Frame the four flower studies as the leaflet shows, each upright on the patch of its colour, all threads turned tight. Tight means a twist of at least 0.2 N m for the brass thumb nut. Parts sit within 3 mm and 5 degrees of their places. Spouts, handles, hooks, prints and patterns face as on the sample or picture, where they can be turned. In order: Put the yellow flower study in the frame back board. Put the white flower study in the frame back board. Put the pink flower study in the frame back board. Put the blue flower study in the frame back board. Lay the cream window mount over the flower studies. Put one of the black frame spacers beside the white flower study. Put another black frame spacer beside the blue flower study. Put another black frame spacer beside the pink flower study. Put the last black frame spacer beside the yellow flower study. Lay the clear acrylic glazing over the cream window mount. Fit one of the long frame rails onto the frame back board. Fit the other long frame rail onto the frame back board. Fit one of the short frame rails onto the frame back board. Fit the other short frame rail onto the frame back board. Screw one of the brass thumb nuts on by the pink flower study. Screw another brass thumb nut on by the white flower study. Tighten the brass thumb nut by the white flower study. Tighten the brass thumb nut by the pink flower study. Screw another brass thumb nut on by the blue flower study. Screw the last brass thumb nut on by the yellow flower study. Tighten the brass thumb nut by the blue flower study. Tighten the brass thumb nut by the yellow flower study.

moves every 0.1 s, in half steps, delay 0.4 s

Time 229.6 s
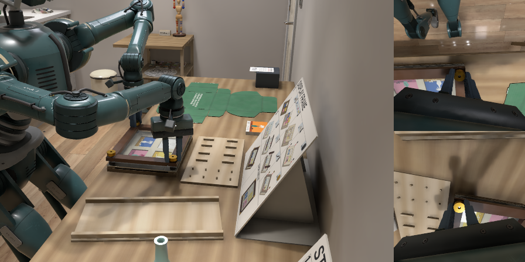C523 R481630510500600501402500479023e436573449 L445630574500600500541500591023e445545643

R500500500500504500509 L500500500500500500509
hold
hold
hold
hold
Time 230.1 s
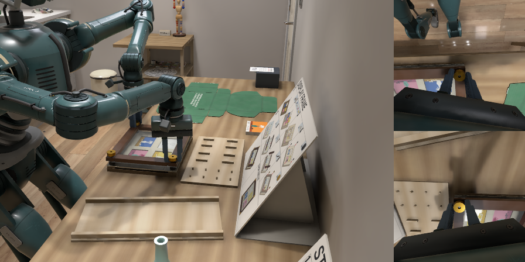C523 R481630510500600501401501490031e436573449 L445630574500600500541500591031e445545643

R500480500500500500528 L500480500500500500528
R497458496 L502458502
R486438486 L512440514
R471430472 L529432528
R454442454 L548442545
R440462441 L560460559e453508548
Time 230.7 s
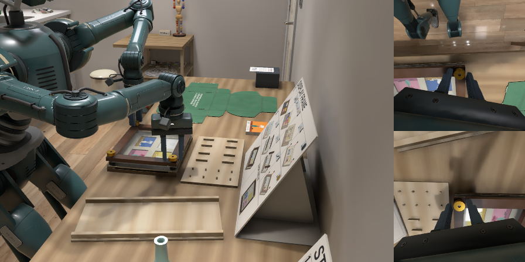C523 R481627509500600501400500490039e436572449 L445627574500600500541500591037e444544643

R433472436 L567472564e458510541
R431472434 L567474566
R433474436 L564474563
R440476441 L562476559
R455482456 L545482544
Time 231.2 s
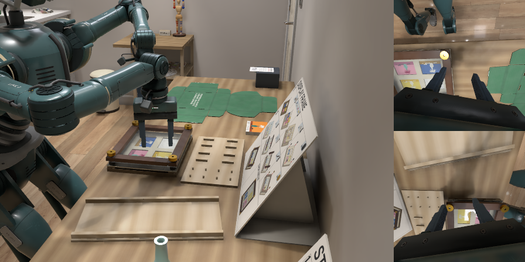C523 R469613498501600501400501490060e429565438 L456613585500600499541501591060e433543654

R471488472 L529490528
R486494488 L514496512
hold
hold
hold
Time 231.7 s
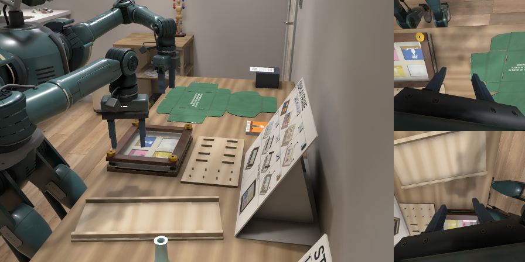C523 R454606484501600501400501490060e413563422 L471607600500600499541501591060e427546661

hold
hold
hold
hold
hold
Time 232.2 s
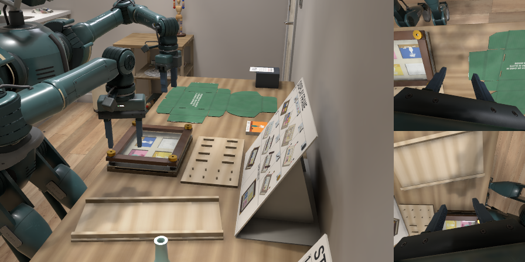C523 R453606483501600501400501490060e411563421 L472606601500600500541500591060e427546661

hold
hold
hold
hold
hold
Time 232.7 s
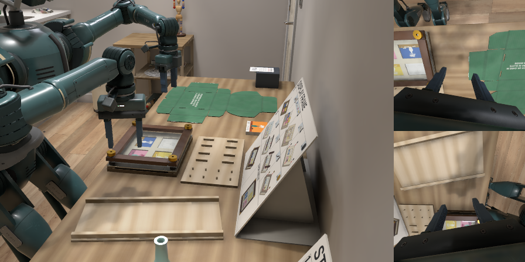C523 R453606483501600501400501490060e411563421 L472606601500600500541500591060e427546661

done
